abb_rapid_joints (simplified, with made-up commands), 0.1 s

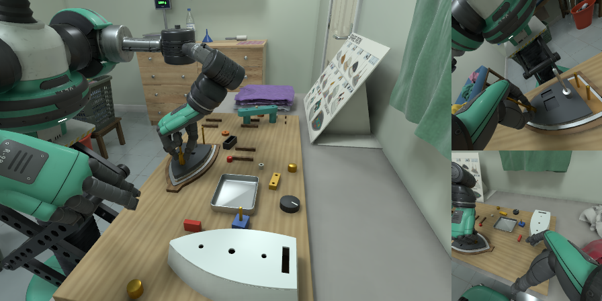R joints 145 105 -121 125 -76 67 -144, 419 -288 153, -17 57 -80, 98 2 -20, 96, tips 15 -9 124, 24 102 126, 7 103 125, -10 40 66, -21 39 60. L joints 100 5 -91 65 124 -103 -109, 443 -47 71, -3 1 -100, 99 13 -3, 2, tips 16 -35 124, 16 -58 125, 7 -45 63, -11 -43 56, -22 -42 51. Torso joints 175. Base. Camera 669 -532 364, -21 85 -48, 98 21 -4
T_ROB_R: MoveAbsJ [145.4,105.0,-121.2,125.4,-76.4,67.3,-144.1], v10, fine, tool0;
T_ROB_R: g_MoveTo 96.0;
T_ROB_R: Set_thumb [15.0,-9.1,124.0];
T_ROB_R: Set_index [23.5,101.6,125.7];
T_ROB_R: Set_middle [6.5,102.9,125.5];
T_ROB_R: Set_ring [-9.6,39.9,66.0];
T_ROB_R: Set_little [-21.0,38.8,59.7];
T_ROB_L: MoveAbsJ [100.0,5.4,-90.7,65.1,124.4,-103.0,-108.8], v10, fine, tool0;
T_ROB_L: g_MoveTo 1.6;
T_ROB_L: Set_thumb [16.3,-34.8,124.1];
T_ROB_L: Set_index [15.7,-57.8,125.4];
T_ROB_L: Set_middle [6.7,-45.0,63.0];
T_ROB_L: Set_ring [-10.5,-42.9,55.6];
T_ROB_L: Set_little [-22.1,-42.3,50.8];
Set_torso [175.2];
Set_base [0.0,0.0,0.0];

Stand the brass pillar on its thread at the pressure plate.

T_ROB_R: MoveAbsJ [145.6,105.1,-120.8,125.5,-76.2,67.6,-143.9], v20, fine, tool0;
T_ROB_R: Set_thumb [15.0,-9.2,124.2];
T_ROB_R: Set_index [23.6,103.5,125.7];
T_ROB_R: Set_middle [6.5,103.1,125.5];
T_ROB_R: Set_ring [-9.7,39.9,65.5];
T_ROB_R: Set_little [-20.8,38.8,59.7];
T_ROB_L: MoveAbsJ [103.2,-3.4,-95.6,59.7,119.7,-114.3,-132.3], v400, fine, tool0;
T_ROB_L: g_MoveTo 0.0;
T_ROB_L: Set_thumb [19.3,-59.8,113.7];
T_ROB_L: Set_index [19.8,-34.8,115.5];
T_ROB_L: Set_middle [6.6,-45.1,63.0];
T_ROB_L: Set_ring [-10.7,-43.1,55.2];
T_ROB_L: Set_little [-21.7,-42.2,50.8];
Set_torso [173.6];
Set_base [-0.1,0.0,0.0];
